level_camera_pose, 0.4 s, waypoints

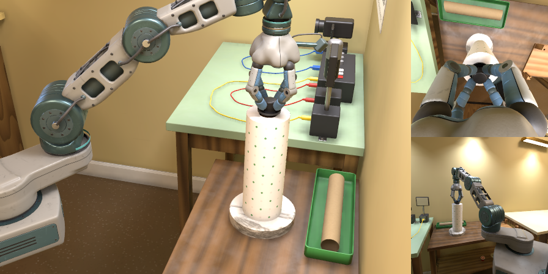R 147 489 997, 0 100 0, -81 0 -59, 27, tips 0 -20 157, 22 0 157, 0 25 157, -24 0 157. Base. Camera 1592, 0 51 86, 100 0 0
R537622499500600500419500441027t500500500i500500500m500500500r500500500 B500500500

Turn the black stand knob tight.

R536619499500600500418500443042t500490500i510500500m500508500r491500500
